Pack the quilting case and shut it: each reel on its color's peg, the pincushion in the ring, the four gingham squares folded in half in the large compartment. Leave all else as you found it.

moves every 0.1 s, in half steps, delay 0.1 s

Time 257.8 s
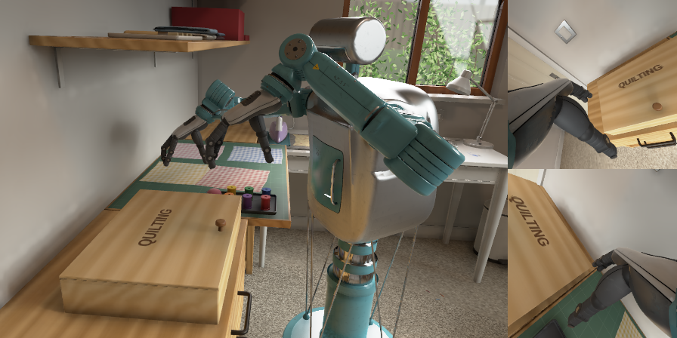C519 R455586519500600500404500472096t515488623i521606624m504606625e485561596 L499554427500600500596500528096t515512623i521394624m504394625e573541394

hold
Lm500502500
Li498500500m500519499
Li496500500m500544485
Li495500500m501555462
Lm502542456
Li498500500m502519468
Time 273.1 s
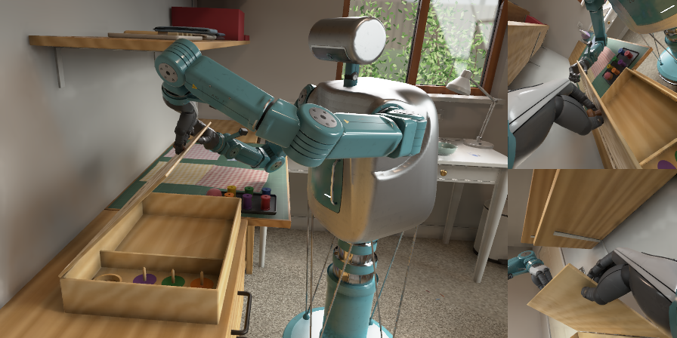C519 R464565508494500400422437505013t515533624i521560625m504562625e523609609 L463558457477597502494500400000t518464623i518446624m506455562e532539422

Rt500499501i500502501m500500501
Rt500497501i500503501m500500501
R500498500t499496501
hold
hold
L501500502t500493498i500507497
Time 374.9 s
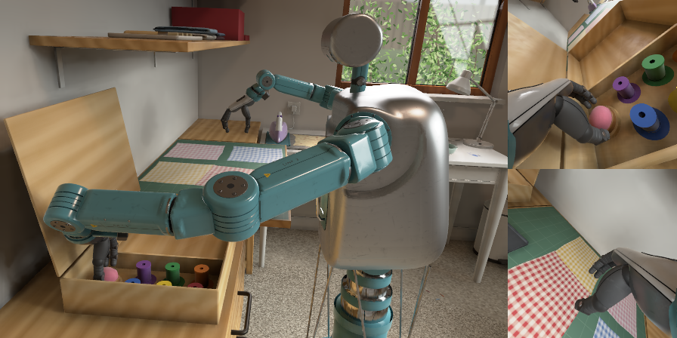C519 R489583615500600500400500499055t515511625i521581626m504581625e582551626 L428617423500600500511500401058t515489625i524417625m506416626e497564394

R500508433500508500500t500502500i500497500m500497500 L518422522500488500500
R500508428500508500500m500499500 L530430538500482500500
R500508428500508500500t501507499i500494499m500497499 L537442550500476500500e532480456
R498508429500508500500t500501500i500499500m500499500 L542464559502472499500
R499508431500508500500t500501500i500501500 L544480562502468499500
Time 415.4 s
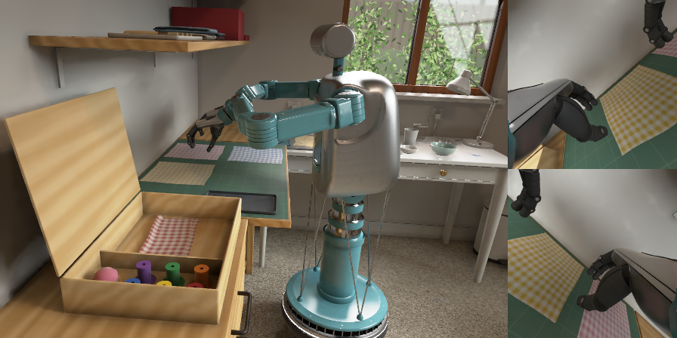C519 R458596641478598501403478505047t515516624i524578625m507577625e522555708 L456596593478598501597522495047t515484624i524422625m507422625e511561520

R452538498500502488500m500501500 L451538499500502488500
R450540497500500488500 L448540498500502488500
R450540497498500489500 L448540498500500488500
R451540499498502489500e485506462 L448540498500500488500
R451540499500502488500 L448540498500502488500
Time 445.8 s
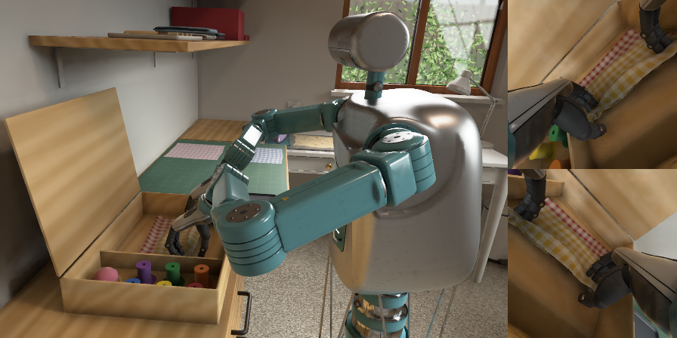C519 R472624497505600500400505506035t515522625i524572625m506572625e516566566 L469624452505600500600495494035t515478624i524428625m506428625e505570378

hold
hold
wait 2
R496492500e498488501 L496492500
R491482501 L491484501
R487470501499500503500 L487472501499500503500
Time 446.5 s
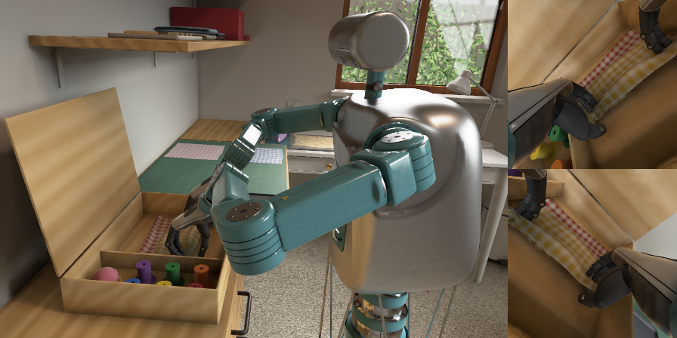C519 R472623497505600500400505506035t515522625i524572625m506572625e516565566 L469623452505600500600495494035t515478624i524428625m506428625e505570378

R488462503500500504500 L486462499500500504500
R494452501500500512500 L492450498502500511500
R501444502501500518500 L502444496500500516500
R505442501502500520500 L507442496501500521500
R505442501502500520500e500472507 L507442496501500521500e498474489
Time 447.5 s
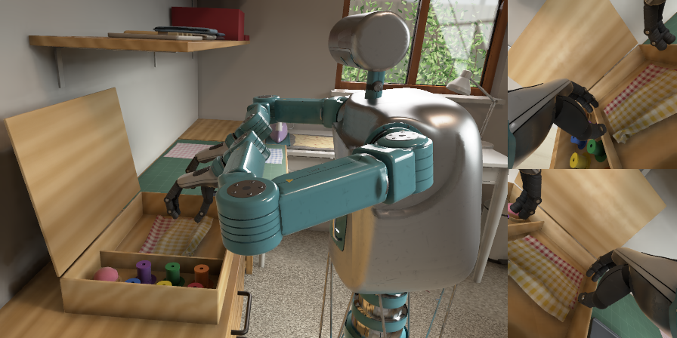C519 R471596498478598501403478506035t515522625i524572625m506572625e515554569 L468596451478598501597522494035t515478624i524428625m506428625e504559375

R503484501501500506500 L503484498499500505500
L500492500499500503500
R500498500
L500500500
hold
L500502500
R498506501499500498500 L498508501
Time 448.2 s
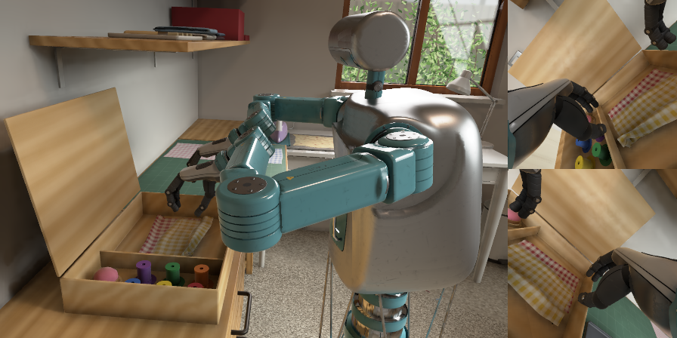C519 R471593498474597502404474506035t515522625i524572625m506572625e515553569 L468593451474597502596526494035t515478624i524428625m506428625e504558375

R497516502500500496500 L495516503500500496500
R495528503500500493500 L490526506499500491500
R494538501499500491500 L486536508499500491500
R492544502500500488500 L484544509500500488500
R490548503499500487500 L484546512500500488500
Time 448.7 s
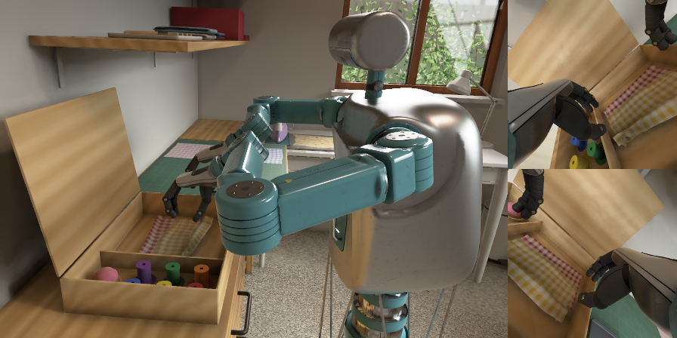C519 R470598499479598501402479506035t515522625i524572625m506572625e516555570 L466598452479598501598521494035t515478624i524428625m506428625e504560376

R490550503499500487500e502514499 L482548513500500488500e495514515
R491550505499500487500e502512499 L483550510499500487500
R491548505498500489500e502516499 L484548509500500488500
R495550503499500491500 L488550507499500491500
R497550502 L491552505
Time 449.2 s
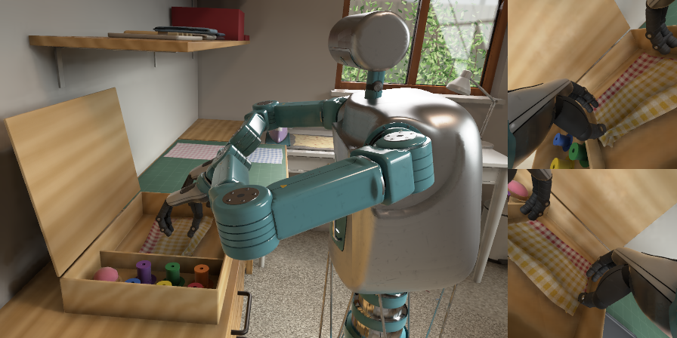C519 R468612500491600501401491506035t515522625i524572625m506572625e516560569 L462611455491600500599509494035t515478624i524428625m506428625e503565380

R497550499499500498500 L495550503501500497500
R500544500 L498544501
R500534500500500500500 L500536500
R500524500 L500524500
R500516500 L500516500
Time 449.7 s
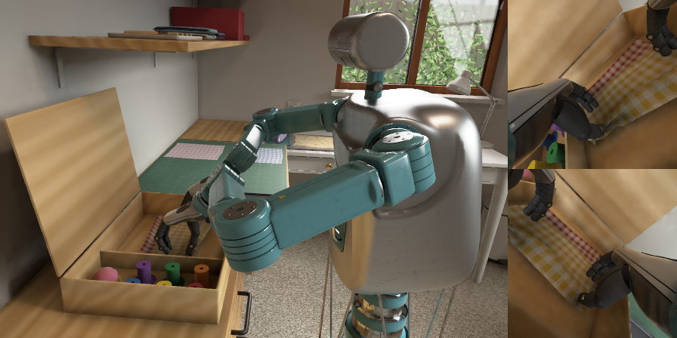C519 R468624500494600500400494506035t515522625i524572625m506572625e517566568 L461624455494600500600506494035t515478624i524428625m506428625e504571382

L498510501
Lt501500501
R498510501
Lt502499501
Rt501497500i500503500m500503500 Lt502503500i500497500m500497500
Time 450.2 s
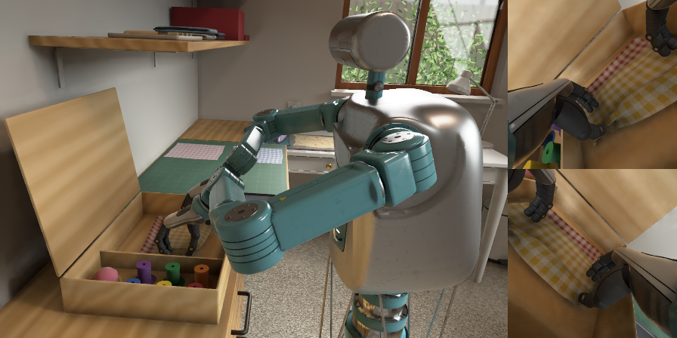C519 R468625500494600500400494506035t515522624i524572625m506572625e517567568 L461625456494600501600506494035t514478624i524428625m506428625e505572382

R497510502t501491500i500508500m500508500 L497508499t503510500i500491500m500492500
R495510503t501486500i500511500m500511500 L495508499t503518500i500486500m500486500
R494510501501500497500t501485500 L493508500500500500500t503523499i500486500m500486500
R496510500t501486500 L496508500499500498500t503523499
R497508502t501487500 L497510502t502521498e498494504
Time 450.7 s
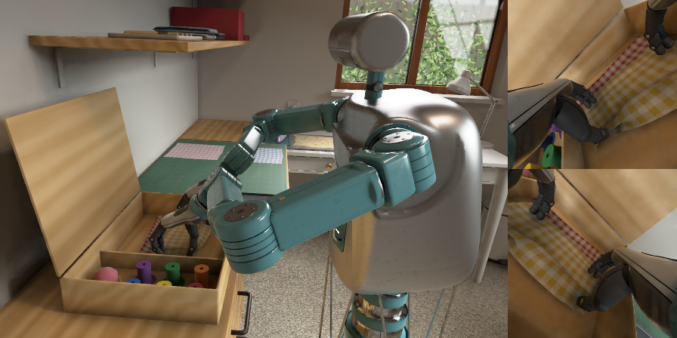C519 R466625500495600500400495506053t515514624i524582625m506582625e517567568 L459625455494600501600506494061t515489624i524413625m506413626e504572382

R498508501t501489500 L497508502t502517498
R498508501500500500500t501491500 L498508501
R498508501 L496506500500500500500t500503500i500501500m500501500
R498508501t501494500 L496504500501500497500t499488502i499504500m500504499
Rt501496500 L496504500t499480502i499507500m500507499
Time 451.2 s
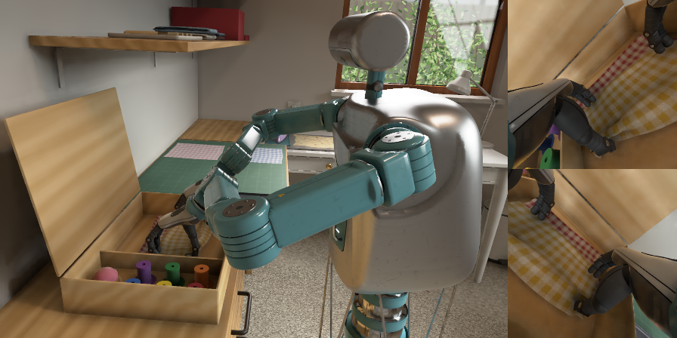C519 R465625500495600500400495506061t516507624i524583625m506583625e517566567 L458626456495600500600505494079t516506623i524412625m506412625e504571383

Rt500497500 L493504500t500476501i499508500m500507499
Rt500498500 L490504499i500506500m500505500
Rt500499500 Lt500486500m500503500
Rt499500500 Lt500491500i500503500m500503500
Rt500501500 Lt500494500
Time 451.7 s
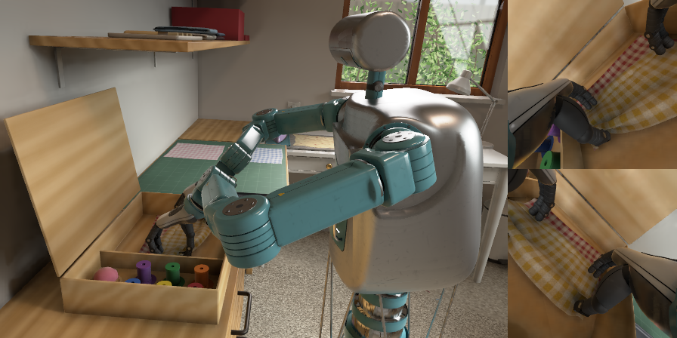C519 R465625500495600500400495506061t515507624i524583625m506583625e517566567 L457625456497600501600503494055t516491625i523421625m506421625e504570383

Rt500501500 Lt500495500i500501500
Rt500502500
Lt500496500
Rt500502501
R500500500t500503501 L497498499t500497500i500499500m500499501
R501492502 L499488498i500497500m500497501
R500476500t500503500e498482504 L502472499499500503500t499499500i500496500m500496501
R502462499e496474505 L505460497500500504500m500497500
R506454499500500504500t500500499 L510452497501500506500
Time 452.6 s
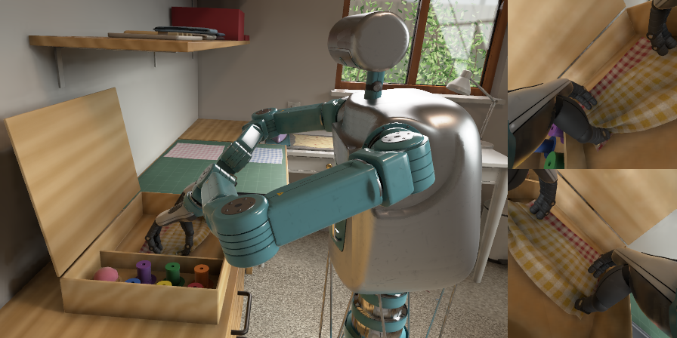C519 R465623500495600500400495506057t515511625i524583625m506583625e516565568 L457623456496600500600504494055t516489625i523420625m506419626e503569383

R509452499501500509500 L515452494500500507500
R511450498502500511500t500499500 L519450493499500510500
R511450496502500511500 L523450491500500512500
R513450495500500512500 L524452490500500512500e502478483
R514450496500500512500 L522452490500500512500e502476483
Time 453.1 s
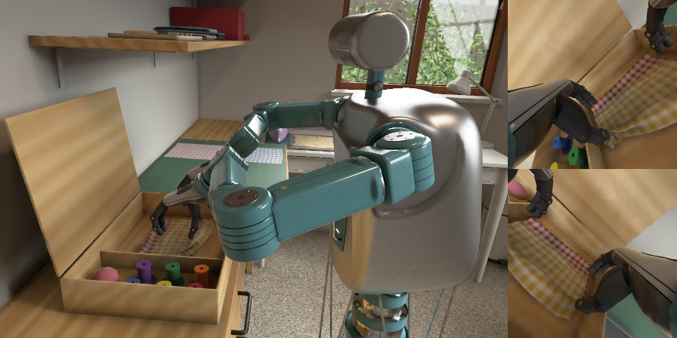C519 R467610499488599501401488506057t515510624i524583625m506583625e516560569 L461609454487599501599513494056t515489625i523418625m506417625e504565379

R512450497500500512500 L522452490500500512500e502480487
R512452497502500511500 L522454490502500511500e504482486
R511458496502500511500 L518460492501500509500
R510466497501500509500 L515466494500500507500
R506478499e497484499 L511476496499500505500
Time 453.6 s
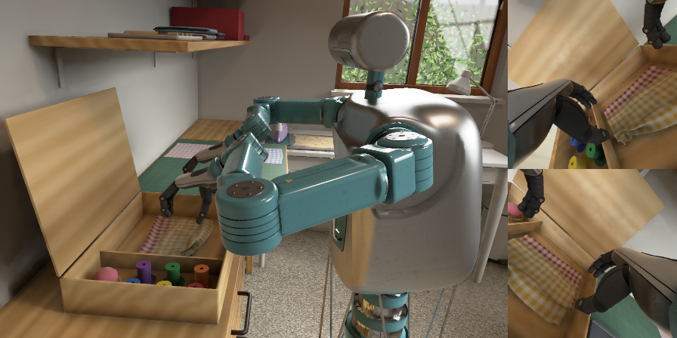C519 R470596498477597501403477506057t515510625i524583625m506583625e516555570 L467597451477597502597523494056t515489625i523418625m506417625e504559375

R503486498499500503500 L508486498499500503500
R502492499501500502500 L503494498
hold
hold
hold
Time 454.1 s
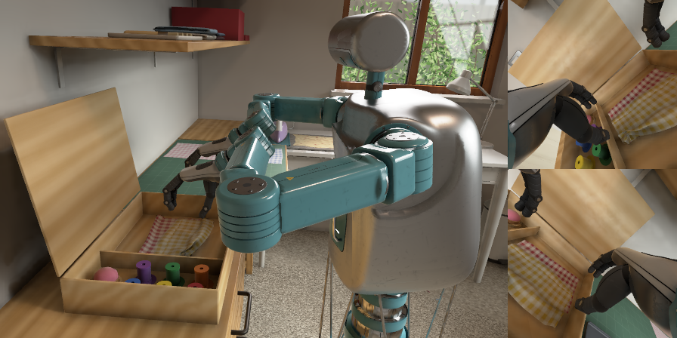C519 R471593498474597502404474506057t515510625i524583625m506583625e515552569 L468593450474597501596526494056t515489625i523418625m506417625e504558375

hold
B500499500
B500497500
B500493500
B500487500
B500481500
B500476500
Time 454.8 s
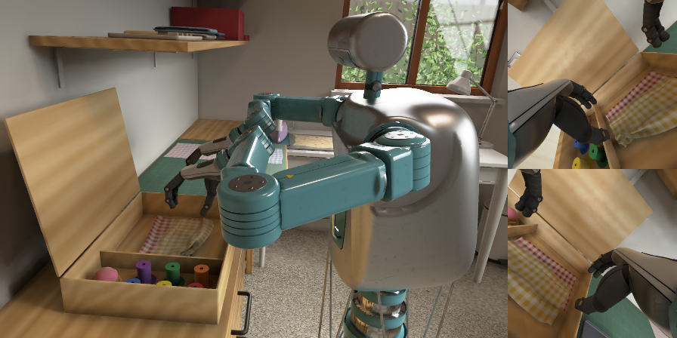C519 R471593502474597502404474505057t515510625i524583625m506583625e515552573 L469593455474597502596526494056t515489625i523418625m506417625e504558378

B500472500
B500467500
B500463500
B500458500
B500454500
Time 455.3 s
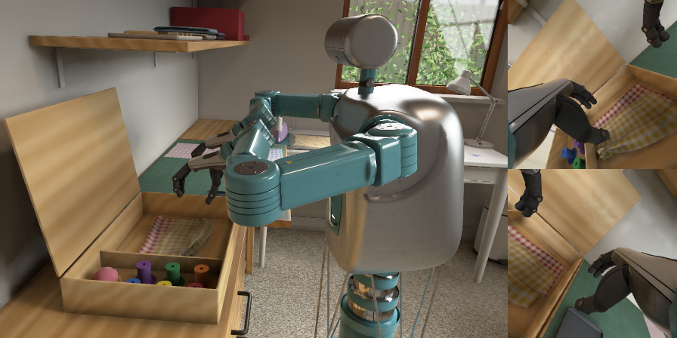C519 R473593521474597502404474506057t515510625i524583625m506583625e516552589 L470593473474597502596526494056t515489625i523418625m506417625e505558395

B500450500
B500446500
B500443500
B500440500
B500437500
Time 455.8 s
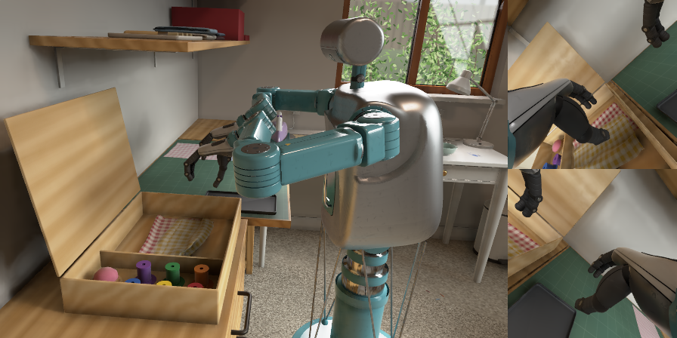C519 R474593551474597502404474506057t515510625i524583625m506583625e518552618 L472593503474597502596526494056t515489625i523418625m506417625e507558424

B500435500
B500433500
B500431500
B500430500
B500429500
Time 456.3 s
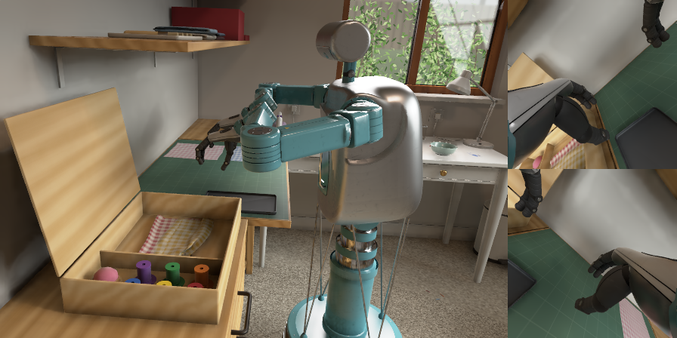C519 R477593588474597502404474506057t515510625i524583625m506583625e521552655 L474593540474597502596526494056t515489625i523418625m506417625e510558461

B500428500
B500428500
B500429500
B500429500
B500430500
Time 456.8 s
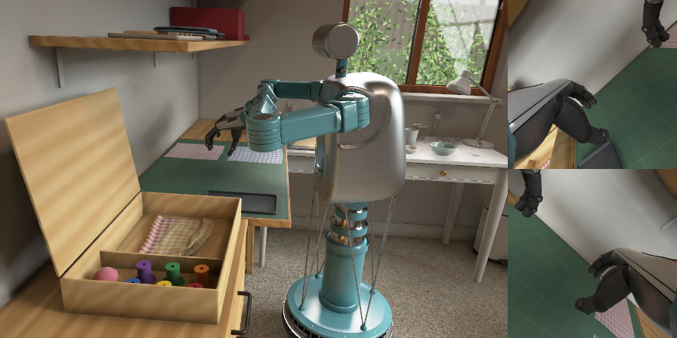C519 R479593629474597502404474506057t515510625i524583625m506583625e523552696 L477593581474597501596526494056t515489625i523418625m506417625e512558501

B500432500
B500434500
B500435500
B500438500
B500441500
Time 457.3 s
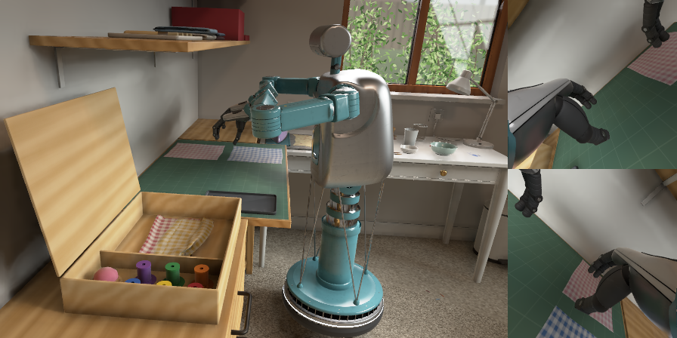C519 R482593666474597502404474506057t515510625i524583625m506583625e526552734 L479593619474597501596526494056t515489625i523418625m506417625e515558539

B500444500
B499447500
B499451500
B500455500
L499500498 B501460500
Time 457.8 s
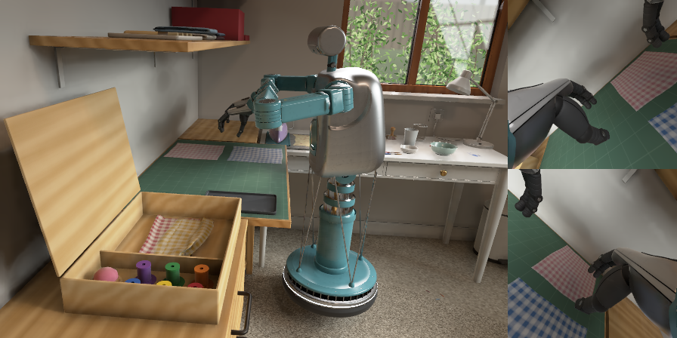C519 R484593696474597502404474506057t515510625i524583625m506583625e528552765 L481593649474597501596526494056t515489625i523418625m506417625e517558570

B500464500
B500469500
B500473500
B500478500
B500483500
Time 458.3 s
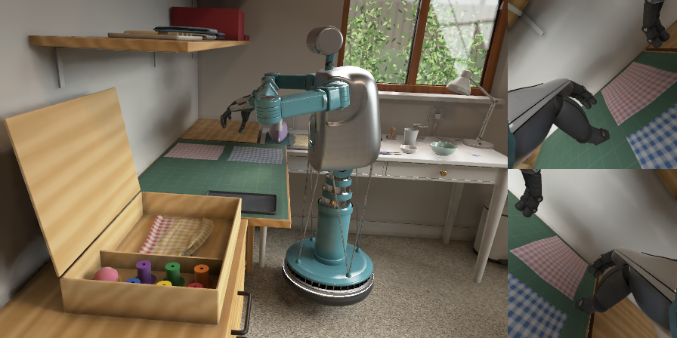C519 R485593715474597502404474506057t515510625i524583625m506583625e529552784 L482593667474597501596526494056t515489625i523418625m506417625e518558590

B500489500
B500494500
hold
hold
R506506499t500502500i500498500m500498500 L506506499t500498500i500502500m500502500
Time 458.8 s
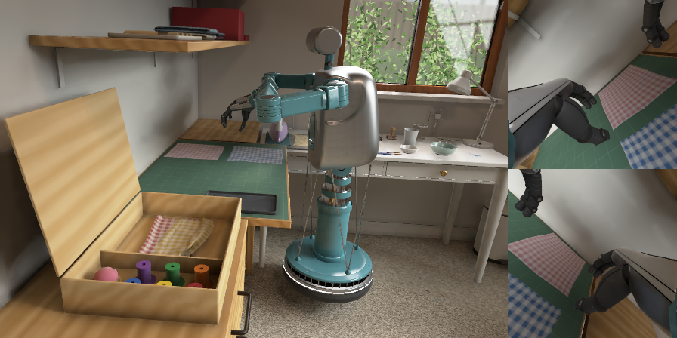C519 R485593719474597502404474506057t515510625i524583625m506583625e529552790 L482593671474597501596526494056t515489625i523418625m506417625e518558595

R513512499501500497500t500508500i500492500m500492500 L513512499501500497500t500492500i500508500m500508500
R522518498499500494500t500501500i500499500m500499500 L522518498499500494500t500498500i500501500m500501500
R530524496499500491500t500506500i500498500m500498500 L530526496499500491500t500493499i500503500m500503499
R537532497499502491500t500501500i500498500m500498500 L537532497499500491500t500497500i500503500m500504500
R541536495499502491500t500504500i500495500m500495500 L539534496498502489500t500496500i500505500m500505500
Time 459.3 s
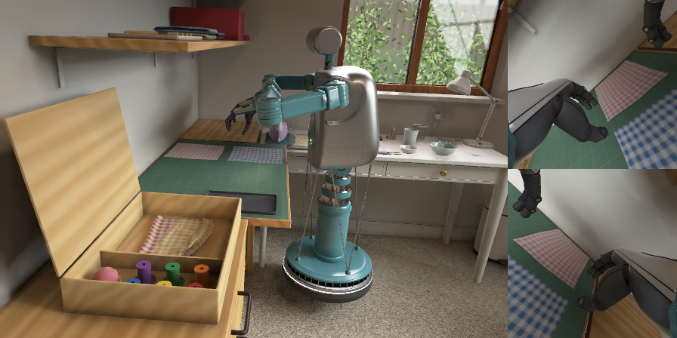C519 R491597718479598501402479506049t515515625i524579625m506579625e529555790 L488598670479598501598521494046t515483624i523422625m506421625e519560595

R544536495499500491500t500504500i500495500m500495500 L540534497498502489500t500496500i500505500m500504500
R544534495501500490500t500505500i500495500m500495500e499516494 L542534496500500488500i500502500m500501500
R542534496500502488500t500502500i500499500m500499500e498514492 L542536496500500488500t501491498i500504499m500504499
R541534495498502489500t500508498i500496499m500496499 L541536495498500489500t500499500i500501500m500501500
R541536495498500489500t500501500i500499500m500499500 L539536496498500489500t500495499i500504499m500503499e504514500
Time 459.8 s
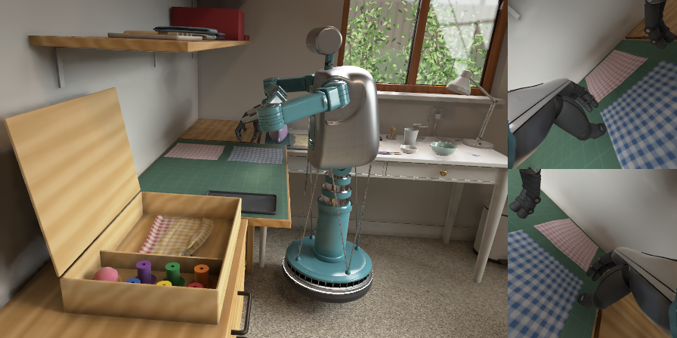C519 R503607717487599501401487507038t516520625i524573625m506573625e529560788 L499607669489599501599511493033t516476624i523429625m506428625e521566594

R542536496501500490500t500506499i500496499m500496499 L540534497501502490500t499503501i500499501m500500501
R539536496499500491500t499498501i500501501m500501501 L540536497501502490500
R536538495499500491500i500501500 L535538496499500491500
R528544497500502493500 L526542496498500492500
R518546499500502496500 L518546499t500501500
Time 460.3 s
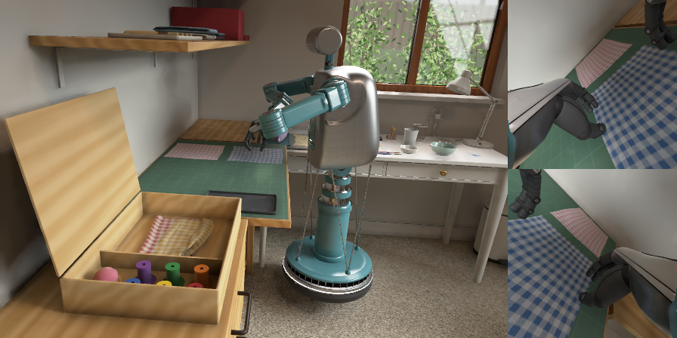C519 R513617715496600500400496507034t515523625i524572625m506572626e530567786 L510617668497600500600503492035t515478624i523428626m506428626e523571593

R509544499t500499500e506518499 L509544499501500497500
R503538501 L503538501
R500528500 L499528498
R500518500 L499516498
R500508500 L500508500
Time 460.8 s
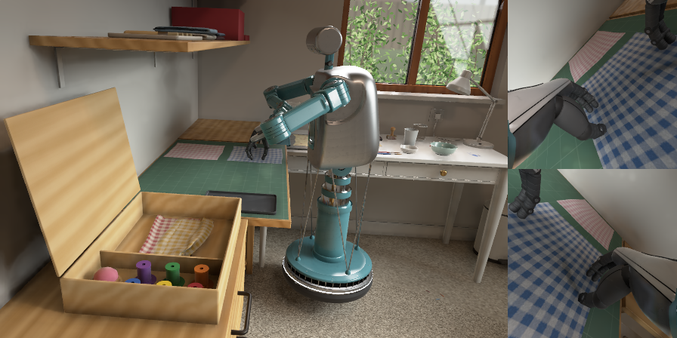C519 R515627715497600500400497508036t515522625i524572625m506572626e532572785 L511627668499600500600501492035t515478624i523428626m506428626e525577593

hold
Rt501500500
Li501500499
Rt501503500i500498500m500496499 Lt501497500i501504499m500503499
Rt501505500i500496500m500494499 Lt501495500i500506500m500506500
Rm500494500 Li500504500
Rt501505500i500496500m500495500 Lt501495500i500504500m500505500
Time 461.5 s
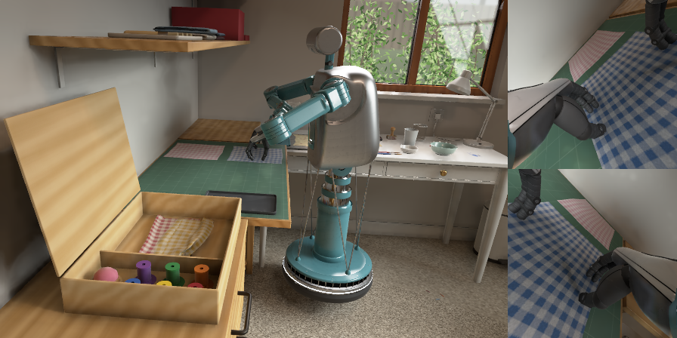C519 R515627715498600500400498508032t515523624i524570625m506569625e532573786 L512627668499600500600501492032t515477624i524431625m506430625e526577593

Rt501506500i500496500m500496500 Lt501495500i500505500m500505500
Rt501501500i500496500m500495500 Lt501494500m500505500
Ri500496500m500495500 Lt501493500i500505500m500505500
Ri500496500m500495500 Lt501493500i500505500m500505500
Ri500496500m500495500 Lt501491499i500505500m500505500
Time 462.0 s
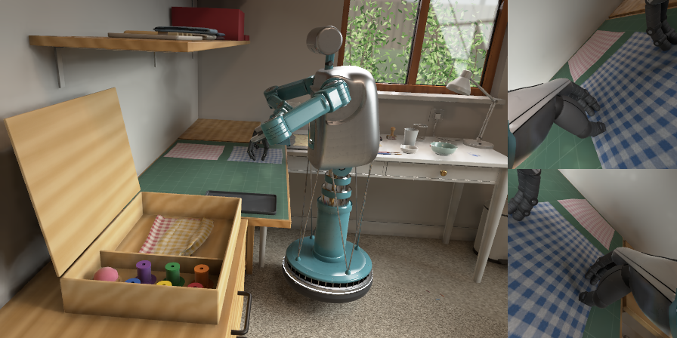C519 R516627715498600500400498508025t514523625i524564625m506561625e532573786 L512627668499600500600501492022t514475625i524438625m506438626e526577593

Ri500496500m500495500 Lt501490499i500505500m500505500
Ri500496500m500495500 Lt501490499i500506500m500506500
Ri500496500m500495500 Lt500492499i500506500m500506500
Ri500495500m500495500 Lt500492499i500506500m500506500
Ri500495500m500495500 Lt500492499i500506499m500506499
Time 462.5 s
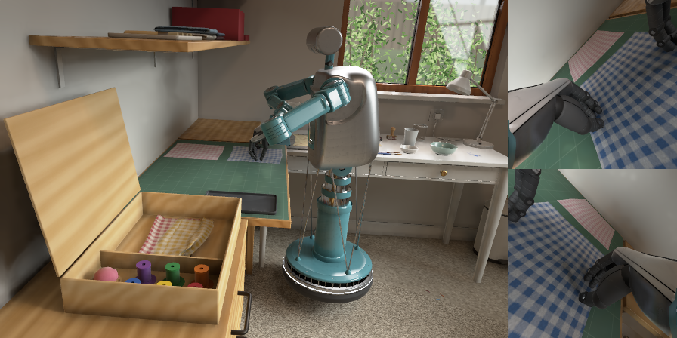C519 R515627715498600500400498508018t515523625i524558625m506554625e532573786 L512627668499600500600501492007t515468625i524446626m506447626e526577593

Ri500495500m500495500 Lt500493499i500506498m500505499
Ri500495500m500495500 Lt500493500
Ri500495500 Lt500492499
Ri500495499 Lt501493498i499500500
Rt501508499i499498499m500498499 Lt501487495i498503499m499507497
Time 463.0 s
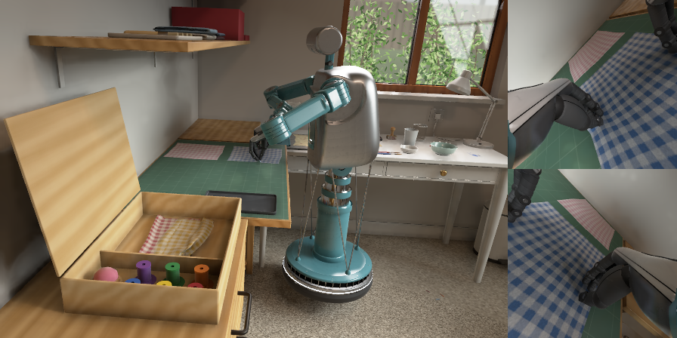C519 R515627715498600500400498508011t515523625i524551626m506547626e532573786 L512627668499600500600501492000t515464626i525452624m506451626e526577593

Rt501514497i498497498m499496497 Lt502481493i497506498m499509495
Rt500507500i500498500m500501500 Lt501481493i497507498m499510495
Rt500507499i500499500m500499499
Rt501510498i499497499m500497499
Rt500504501i500499500m500501501 Li499506497
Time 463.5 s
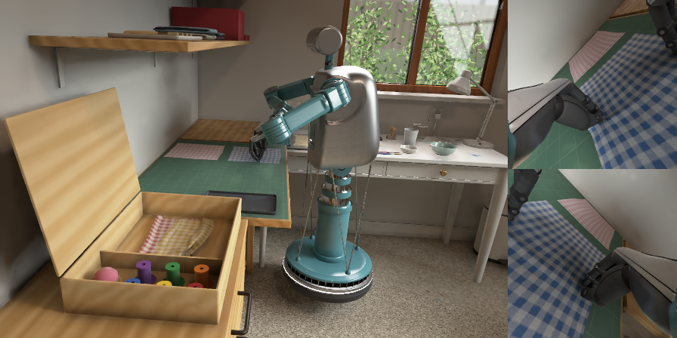C519 R515627715497600500400497508000t515531624i523547624m506545624e532573785 L511627668499600500600501492000t517460624i523453625m507451626e526577593

Rt500504501
Rt500500501i501502501m500502501
Rt500508498i499498499m500498498
Rt501514496i498494498m499494497
Rt501516494i498493497m499494496
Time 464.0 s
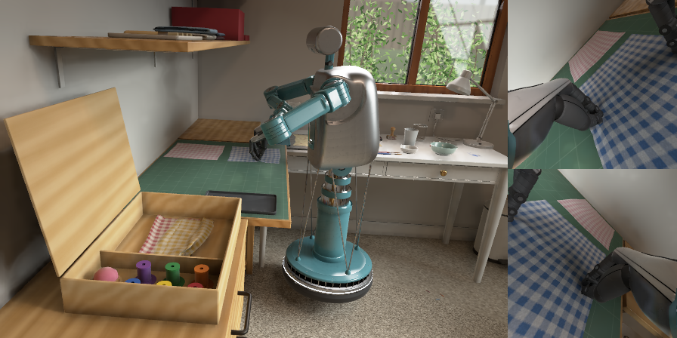C519 R515627715497600500400497508000t515535625i523547625m506545625e532573785 L511627668499600500600501492000t516461625i523454624m507452626e526577593

hold
hold
hold
hold
R498496501 L500498500e494492501
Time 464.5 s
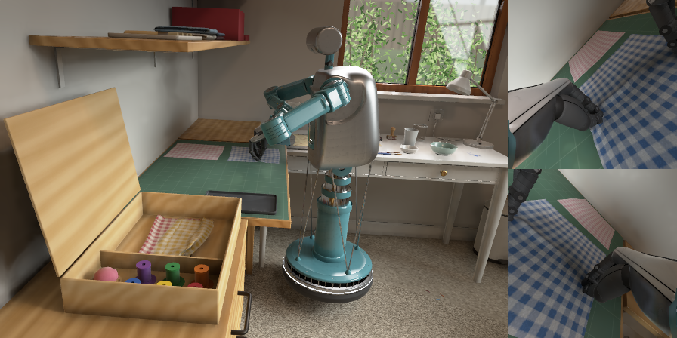C519 R515627715497600500400497508000t515538623i524545624m506544624e532573785 L511627668499600500600501492000t516461625i523454624m507452626e526577593

R497490499 L500492500
R496480500 L497482499
R497474499 L497472499499500503500
R498470501 L497468499
R497468499t501510497i498499499m500501499 L497466502
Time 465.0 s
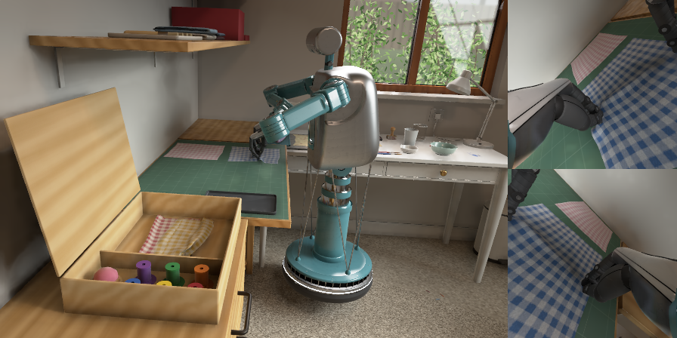C519 R515623715497600500400497508000t515539623i524546624m506544624e531571786 L511623668498600500600502492000t515461625i523454624m507452626e524575593

R496470500t500502500i499503501m500504501 L496470500501500502500
R497474499t500501500i500503501m500504501e493480500 L498476501
R500482500t500500499 L500484500
R500488500501500502500t500501500 L500490500
Rt500501500
